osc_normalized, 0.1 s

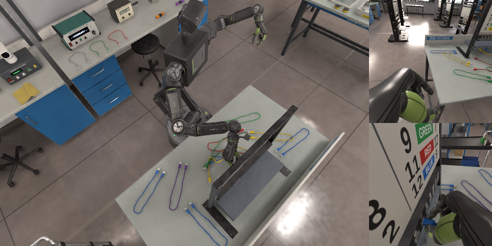R 592 -446 203, 62 -15 -77, -29 -95 -5, 0, tips 11 39 123, 15 61 127, 7 45 63, -10 43 56, -22 42 51. L 330 421 288, -11 -63 -77, -99 17 0, 14, tips 15 -27 125, 15 -67 126, 6 -44 74, -10 -40 66, -22 -39 59. Base. Camera 589 -869 1322, -30 40 -87, 85 52 -6

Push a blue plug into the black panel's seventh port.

[0.000, 0.000, 0.000, 0.000, 0.000, 0.000, 0.99, 0.000, 0.000, 0.000, 0.000, 0.000, 0.000, 0.000, 0.000, 0.000, 0.000, 0.000, 0.000, 0.000, 0.000, 0.000, 0.000, 0.000, 0.000, 0.000, 0.000, 0.000, 0.71, 0.000, 0.000, 0.000, 0.000, 0.000, 0.000, 0.000, 0.000, 0.000, 0.000, 0.000, 0.000, 0.000, 0.000, 0.000, 0.000, 0.000, 0.000]
